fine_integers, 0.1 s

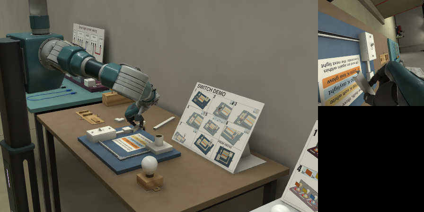R 389 -183 87, 48 22 -85, -42 91 0, 5, tips 14 33 124, 15 63 125, 7 45 63, -10 43 56, -22 42 51. Base. Camera -572 -1456 688, 62 72 -31, 76 -65 -1
38936,-18316,8693,-5645,25291,1556,543,1445,3337,12439,1543,6284,12524,695,4476,6271,-999,4298,5597,-2186,4179,5089,0,0,0

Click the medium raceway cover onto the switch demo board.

38900,-18250,8728,-5649,25288,1544,0,1570,4244,12164,1697,5373,12243,691,4481,6309,-990,4254,5596,-2139,4140,5079,-395,-1517,-849
